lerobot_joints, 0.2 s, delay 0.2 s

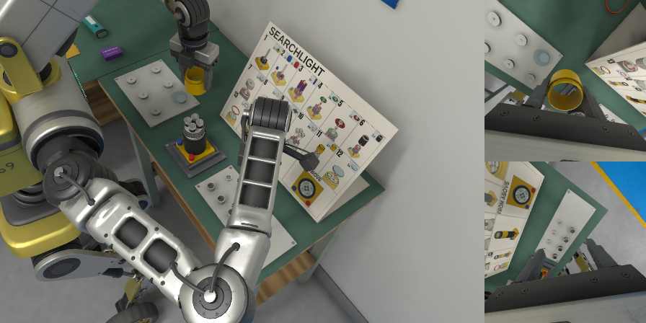R joints 110 72 -95 121 -78 99 -92, 353 -295 183, 0 0 -100, -62 -78 0, 80. L joints 106 29 -101 109 -78 83 -69, 390 73 139, 0 0 -100, 54 -84 0, 59. Torso joints 355. Base. Camera 89 -610 860, 32 46 -83, 87 -49 6
{"right_j1.pos": 109.5, "right_j2.pos": 72.1, "right_j3.pos": -94.8, "right_j4.pos": 121.3, "right_j5.pos": -77.7, "right_j6.pos": 98.5, "right_j7.pos": -91.5, "right_grip.pos": 73, "left_j1.pos": 105.8, "left_j2.pos": 29.0, "left_j3.pos": -100.6, "left_j4.pos": 109.0, "left_j5.pos": -77.8, "left_j6.pos": 83.1, "left_j7.pos": -69.4, "left_grip.pos": 53, "t1.pos": 354.9, "forward.pos": 0.0, "left.pos": 0.0, "turn_left.pos": 0.0}

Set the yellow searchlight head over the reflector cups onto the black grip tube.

{"right_j1.pos": 109.5, "right_j2.pos": 72.1, "right_j3.pos": -94.8, "right_j4.pos": 121.3, "right_j5.pos": -77.7, "right_j6.pos": 98.5, "right_j7.pos": -91.5, "right_grip.pos": 73, "left_j1.pos": 110.9, "left_j2.pos": 15.7, "left_j3.pos": -94.5, "left_j4.pos": 106.2, "left_j5.pos": -70.3, "left_j6.pos": 85.5, "left_j7.pos": -53.3, "left_grip.pos": 49, "t1.pos": 354.8, "forward.pos": 0.0, "left.pos": 0.0, "turn_left.pos": 0.0}
